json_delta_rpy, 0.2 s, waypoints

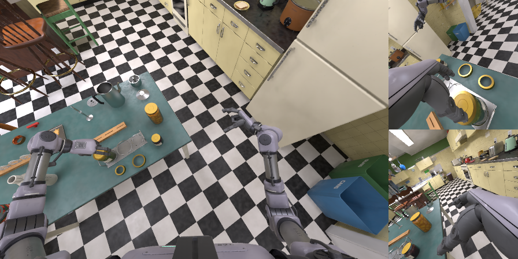R 503 -173 274, 6 88 -47, 100 -7 0, 96, tips 15 -10 124, 26 104 125, 5 105 125, -11 40 66, -27 38 59. L 372 526 167, 0 2 -100, -9 100 2, 90, tips 15 5 124, 25 -101 126, 5 -100 126, -11 -40 61, -27 -38 56. Base. Camera 216 -2 888, 37 -1 -93, -3 -100 0

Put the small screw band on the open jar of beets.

{"right": {"position": {"x": 0.1, "y": -0.6, "z": 0.2}, "rotation": {"roll": 0.4, "pitch": 0.1, "yaw": 0.4}, "thumb": {"thumb_x": 0.1, "thumb_y": -0.3, "thumb_z": -0.3}, "index": {"index_x": 0.0, "index_y": 0.3, "index_z": 0.5}, "middle": {"middle_x": 0.0, "middle_y": -0.2, "middle_z": 0.0}, "ring": {"ring_x": -0.3, "ring_y": 0.7, "ring_z": -0.3}, "little": {"little_x": -0.3, "little_y": 0.1, "little_z": -0.6}}, "left": {"position": {"x": -4.6, "y": -17.9, "z": 4.0}, "rotation": {"roll": -0.9, "pitch": -0.1, "yaw": 2.4}, "grip": 0.95, "thumb": {"thumb_x": 0.1, "thumb_y": 0.5, "thumb_z": -0.2}, "index": {"index_x": 0.5, "index_y": -0.6, "index_z": 0.2}, "middle": {"middle_x": 0.0, "middle_y": -0.1, "middle_z": 0.0}, "ring": {"ring_x": -0.1, "ring_y": 0.4, "ring_z": 3.4}, "little": {"little_x": -0.2, "little_y": 0.7, "little_z": 2.8}}, "base": {"forward": 0.0, "left": -0.1, "turn_left": -0.1}}
